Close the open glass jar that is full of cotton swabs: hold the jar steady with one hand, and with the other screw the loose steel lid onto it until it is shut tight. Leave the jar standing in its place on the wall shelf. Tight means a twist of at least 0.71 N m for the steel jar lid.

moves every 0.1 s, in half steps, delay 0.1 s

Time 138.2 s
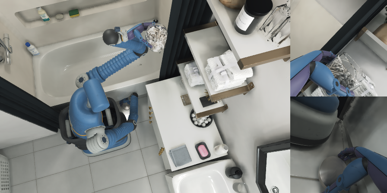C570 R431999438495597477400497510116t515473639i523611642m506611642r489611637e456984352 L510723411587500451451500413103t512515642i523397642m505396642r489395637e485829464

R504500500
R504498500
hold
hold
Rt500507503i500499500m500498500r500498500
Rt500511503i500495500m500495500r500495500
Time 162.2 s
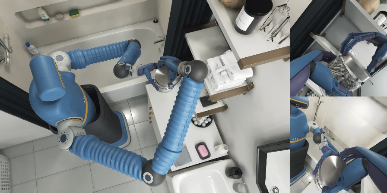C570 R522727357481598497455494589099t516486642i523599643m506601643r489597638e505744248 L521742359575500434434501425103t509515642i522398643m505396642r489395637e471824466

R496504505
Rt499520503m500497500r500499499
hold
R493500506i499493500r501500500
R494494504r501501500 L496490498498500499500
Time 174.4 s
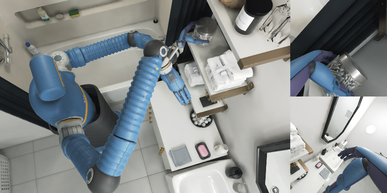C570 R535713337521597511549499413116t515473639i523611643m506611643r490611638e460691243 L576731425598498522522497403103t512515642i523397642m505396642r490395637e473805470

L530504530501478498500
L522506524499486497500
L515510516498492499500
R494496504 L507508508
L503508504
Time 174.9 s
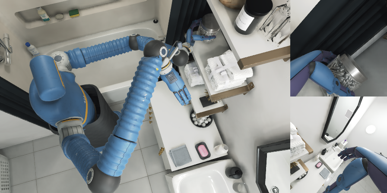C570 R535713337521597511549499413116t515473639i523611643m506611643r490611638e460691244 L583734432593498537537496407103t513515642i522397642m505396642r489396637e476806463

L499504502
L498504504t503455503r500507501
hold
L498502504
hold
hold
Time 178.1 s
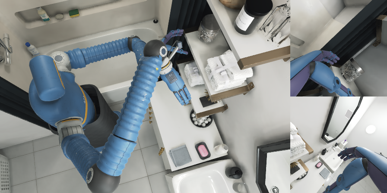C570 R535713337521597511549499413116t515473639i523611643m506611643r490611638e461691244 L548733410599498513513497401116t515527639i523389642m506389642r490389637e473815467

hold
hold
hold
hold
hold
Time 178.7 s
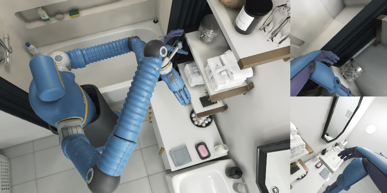C570 R535713337521597511549499413116t515473639i523611643m506611643r490611638e461691244 L548733410599498513513497401116t515527639i523389642m506389642r490389637e473815466

done
